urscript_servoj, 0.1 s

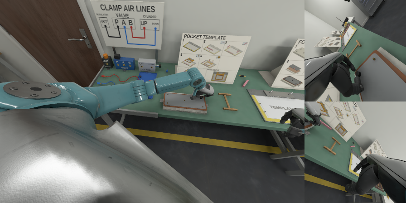R joints 78 55 -78 110 41 -69 47, 556 -269 154, 12 -19 -97, 98 18 9, 29, tips 15 16 125, 16 77 126, 6 44 74. L joints 55 12 -50 68 39 -54 -18, 623 51 33, 23 11 -97, -61 79 -5, 11, tips 17 -28 106, 17 -65 108, 6 -44 66. Torso joints 341. Base. Head 38 54. Camera 114 45 537, 46 36 -81, 62 -78 0
servoj([1.3641, 0.9636, -1.3573, 1.9186, 0.7219, -1.2060, 0.8152]) # right
rq_move(178) # right
set_thumb([0.015, 0.016, 0.125]) # right
set_index([0.016, 0.077, 0.126]) # right
set_middle([0.006, 0.044, 0.074]) # right
servoj([0.9630, 0.2069, -0.8789, 1.1857, 0.6882, -0.9487, -0.3055]) # left
rq_move(225) # left
set_thumb([0.017, -0.028, 0.106]) # left
set_index([0.017, -0.065, 0.108]) # left
set_middle([0.006, -0.044, 0.066]) # left
set_torso([0.341])
set_base([0.000, 0.000, 0.0000])
set_head([0.6688, 0.9434])

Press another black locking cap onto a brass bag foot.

rq_move(177) # right
servoj([0.9663, 0.2078, -0.8773, 1.1913, 0.6852, -0.9564, -0.2980]) # left
rq_move(223) # left
set_thumb([0.018, -0.028, 0.106]) # left
set_index([0.017, -0.066, 0.108]) # left
set_middle([0.006, -0.044, 0.072]) # left
set_head([0.6675, 0.9417])
